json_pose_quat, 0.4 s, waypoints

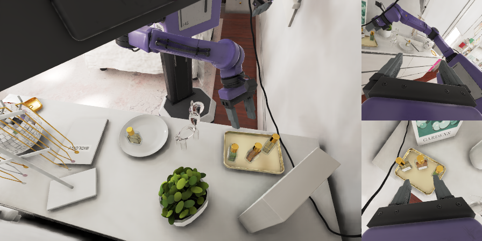R 711 -211 137, 56 0 -83, 0 -100 0, 58. L 348 107 291, 10 -99 -7, -93 -11 35, 94. Camera 918 -541 619, -53 27 -80, 53 85 -7
{"right": {"position": [0.711, -0.211, 0.137], "rotation": [0.001, 0.956, -0.002, 0.292], "gripper": 0.058}, "left": {"position": [0.348, 0.107, 0.291], "rotation": [0.542, 0.621, -0.386, 0.414], "gripper": 0.094}}

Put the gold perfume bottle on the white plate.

{"right": {"position": [0.754, -0.219, 0.122], "rotation": [-0.010, 0.953, 0.027, 0.301]}}
